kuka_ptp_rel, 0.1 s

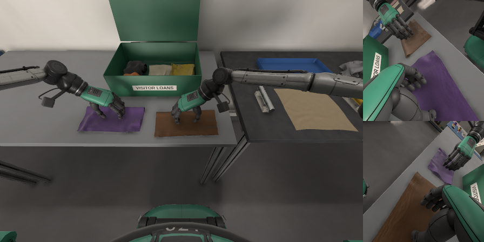R joints 93 37 -104 92 116 -45 -53, 473 -21 25, -1 2 -100, -4 100 2, 54, tips 15 12 124, 21 82 125, 4 82 125, -13 82 121, -27 84 110. L joints 100 61 -115 80 137 -61 -91, 498 292 22, 0 -1 -100, 1 100 -1, 54, tips 15 -12 125, 21 -81 125, 4 -81 125, -13 -82 122, -28 -84 109. Torso joints 232. Base. Head 0 46. Camera 139 0 474, 59 0 -81, 0 -100 0

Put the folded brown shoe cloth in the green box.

R: PTP_REL {A1 -0.30, A2 -0.18, A3 0.00, A4 -0.21, A5 -0.15, A6 0.16, A7 -0.07}
R: GRIP(54.7)
L: PTP_REL {A1 -0.43, A2 -0.06, A3 0.09, A4 -0.24, A5 0.07, A6 0.14, A7 -0.34}
L: GRIP(54.4)
